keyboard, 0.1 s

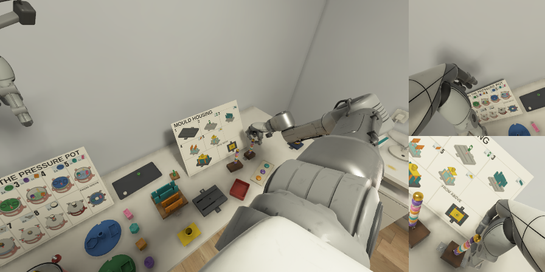R 269 680 728, -2 100 4, -64 -4 77, 10, tips 17 32 122, 18 69 123, 7 47 80, -11 44 71. L -375 199 313, 0 100 0, 78 0 -62, 104, tips 9 10 133, 25 -112 135, 6 -113 135, -11 -113 131. Base. Camera 803, 0 66 75, 100 0 0

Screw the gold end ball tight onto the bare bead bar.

-
